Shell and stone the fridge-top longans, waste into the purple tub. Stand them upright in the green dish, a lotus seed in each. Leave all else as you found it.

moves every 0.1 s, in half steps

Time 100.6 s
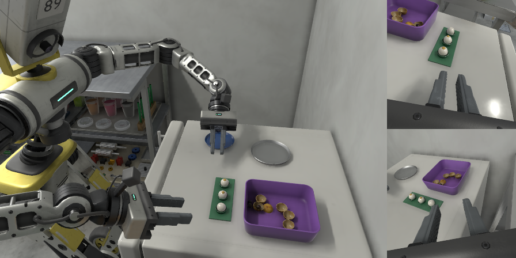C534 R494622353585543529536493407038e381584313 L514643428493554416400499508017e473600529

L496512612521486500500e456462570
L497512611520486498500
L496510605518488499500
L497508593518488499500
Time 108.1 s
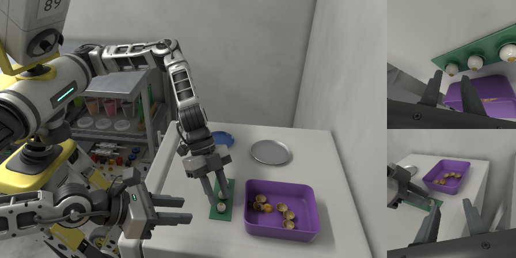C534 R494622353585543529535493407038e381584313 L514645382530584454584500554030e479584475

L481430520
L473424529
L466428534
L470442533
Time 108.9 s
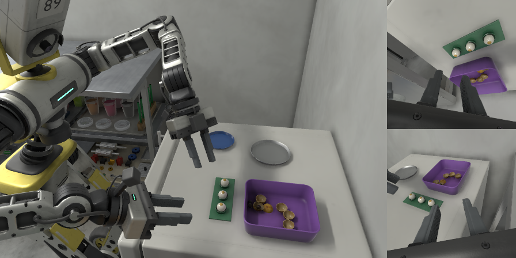C534 R494622353585543529536493407038e381584313 L505624391530584454584500554030e477571487

hold
hold
hold
hold
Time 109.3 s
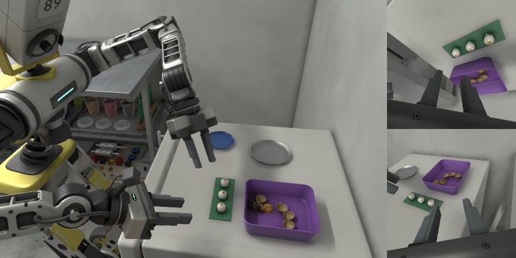C534 R494622353585543529536493407038e381584313 L505624391529584454584500554030e477571487

hold
hold
hold
hold
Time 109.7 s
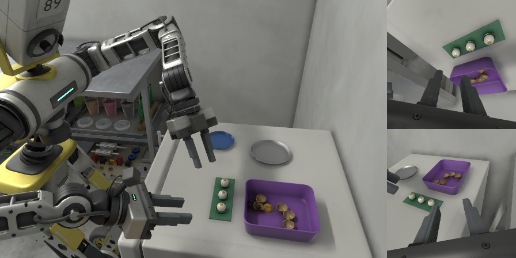C534 R494622353585543529536493407038e381584313 L505624391529584454584500554030e477571487

done
